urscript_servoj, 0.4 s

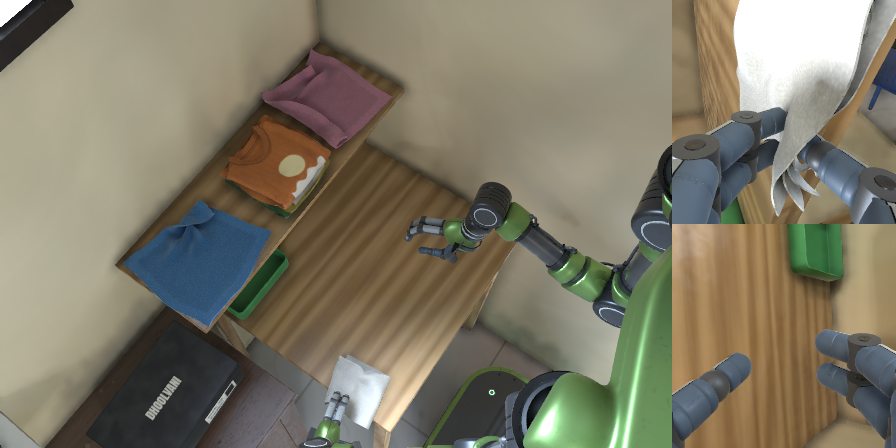R joints -4 -11 126 15 -105 -6, 485 -124 1022, 72 34 -61, 64 1 76, 40, tips 0 -30 145, 12 28 146, -12 28 147. L joints 31 1 76 23 -80 -109, 450 252 820, 28 -84 -46, -9 46 -88, 0, tips 0 11 147, 12 -6 148, -12 -7 149. Torso joints 738. Base. Camera 204 497 2493, 29 -34 -90, -81 -58 -4
servoj([-0.0690, -0.1996, 2.1983, 0.2605, -1.8310, -0.0966]) # right
rq_move(173) # right
set_thumb([0.000, -0.030, 0.145]) # right
set_index([0.012, 0.028, 0.146]) # right
set_middle([-0.012, 0.028, 0.147]) # right
servoj([0.5358, 0.0093, 1.3206, 0.3962, -1.3930, -1.9092]) # left
rq_move(255) # left
set_thumb([0.000, 0.011, 0.147]) # left
set_index([0.012, -0.006, 0.148]) # left
set_middle([-0.012, -0.007, 0.149]) # left
set_torso([0.738])
set_base([0.000, 0.000, 0.0000])

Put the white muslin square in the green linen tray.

servoj([-0.0603, -0.2060, 2.1916, 0.2611, -1.7957, -0.1141]) # right
rq_move(172) # right
set_thumb([0.000, -0.029, 0.145]) # right
servoj([0.5262, -0.0110, 1.3668, 0.4084, -1.4116, -1.8758]) # left
set_thumb([0.000, -0.006, 0.140]) # left
set_index([0.012, 0.006, 0.143]) # left
set_middle([-0.012, 0.006, 0.143]) # left
